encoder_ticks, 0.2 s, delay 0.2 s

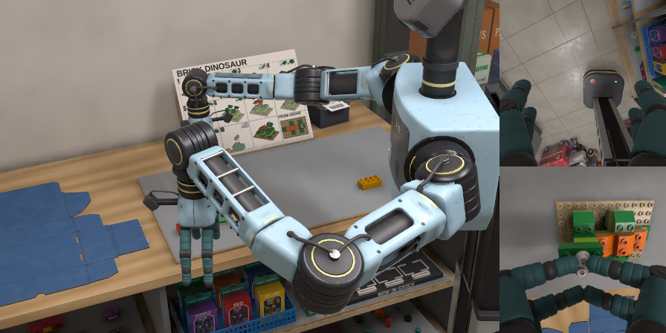R joints 63 42 -48 49 -116 95 69, 574 -417 133, -3 6 -100, -35 93 7, 6, tips 19 -11 108, 19 11 108, -19 7 108, -19 -5 108. L joints 78 46 -60 97 -96 112 -43, 490 229 296, 0 0 -100, 0 -100 0, 112, tips 19 66 131, 19 -66 131, -19 -66 131, -19 66 131. Torso joints 805. Base. Camera 322 1175 1012, 7 -87 -49, -100 -6 -4
2766,2521,1499,2604,725,3126,2832,6,19,-11,108,19,11,108,-19,7,108,-19,-5,108,2938,2577,1367,3155,958,3326,1564,112,19,66,131,19,-66,131,-19,-66,131,-19,66,131,805,0,0,2048

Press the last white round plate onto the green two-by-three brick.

2768,2525,1501,2613,728,3131,2835,0,19,-10,108,19,8,107,-19,4,106,-19,-2,106,2938,2578,1368,3158,959,3326,1566,112,19,66,131,19,-66,131,-19,-66,131,-19,66,131,806,0,0,2048
